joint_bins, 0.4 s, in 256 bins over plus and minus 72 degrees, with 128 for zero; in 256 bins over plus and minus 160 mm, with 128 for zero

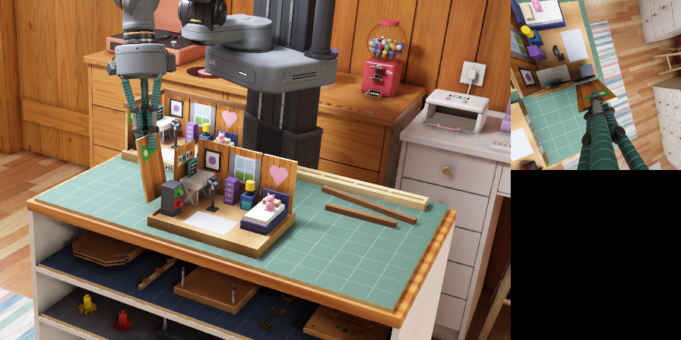R joints 1 -35 39 86 4 49 -132, 590 322 167, 9 29 -95, 59 75 29, 11. Torso joints 837. Base. Camera 1321 1458 681, -62 -68 -38, -76 65 7

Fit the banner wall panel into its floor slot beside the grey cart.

129 127 130 129 130 124 128 15 128 128 128 128
